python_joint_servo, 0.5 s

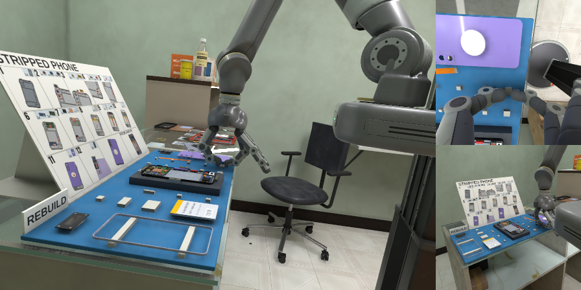R joints 25 33 31 133 -52 27 -158, 441 21 20, 1 0 -100, -97 -26 -1, 6, tips 0 -16 159, 30 124 157, 0 14 161, -30 124 157. Torso joints 906. Base. Camera 192 749 240, 34 -92 -21, -93 -37 10
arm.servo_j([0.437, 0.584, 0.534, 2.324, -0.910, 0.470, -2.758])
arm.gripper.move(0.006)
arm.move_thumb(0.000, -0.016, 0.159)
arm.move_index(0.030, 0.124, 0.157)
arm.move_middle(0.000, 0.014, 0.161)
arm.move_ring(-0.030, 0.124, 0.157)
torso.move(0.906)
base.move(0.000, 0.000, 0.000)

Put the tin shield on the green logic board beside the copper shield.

arm.servo_j([0.436, 0.585, 0.533, 2.324, -0.911, 0.469, -2.757])
arm.gripper.move(0.004)
arm.move_thumb(0.000, -0.016, 0.157)
arm.move_index(0.030, 0.120, 0.161)
arm.move_middle(0.000, 0.012, 0.159)
arm.move_ring(-0.030, 0.118, 0.163)
